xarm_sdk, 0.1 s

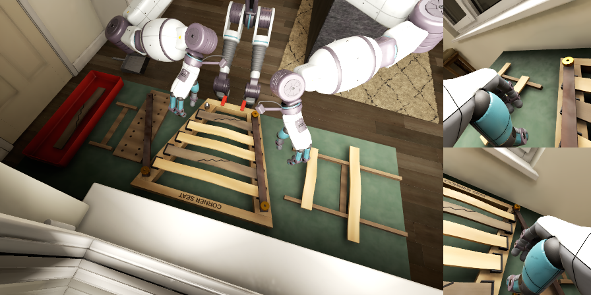R 646 -140 118, 1 -2 -100, 89 -46 2, 39, tips 21 28 153, 33 88 155, 9 88 155. L 751 262 108, 2 -2 -100, -64 -77 0, 42, tips 21 -27 153, 34 -89 154, 8 -90 155. Base. Camera 1154 87 789, -47 -7 -88, -21 98 3
right.set_servo_cartesian([645.6, -140.3, 117.8, 178.9, 0.6, 62.4])
right.set_gripper_position(281)
right.move_thumb(21.3, 28.3, 153.3)
right.move_index(33.3, 88.0, 155.1)
right.move_middle(9.1, 88.1, 155.0)
left.set_servo_cartesian([751.1, 261.8, 107.7, 179.8, -1.3, -39.7])
left.set_gripper_position(301)
left.move_thumb(21.4, -27.1, 153.5)
left.move_index(33.9, -89.3, 154.3)
left.move_middle(8.5, -89.9, 154.6)
base.move(0.0, 0.0, 0.0)

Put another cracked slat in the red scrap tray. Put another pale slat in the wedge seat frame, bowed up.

right.set_servo_cartesian([635.6, -84.1, 119.9, 179.2, 0.4, 70.7])
right.set_gripper_position(286)
right.move_thumb(21.4, 28.0, 153.3)
right.move_middle(9.1, 88.2, 155.2)
left.set_servo_cartesian([750.9, 295.9, 109.2, 180.2, -0.9, -30.2])
left.set_gripper_position(303)
left.move_thumb(21.5, -26.9, 153.5)
left.move_middle(8.5, -90.5, 154.6)
base.move(0.0, -0.1, 0.0)
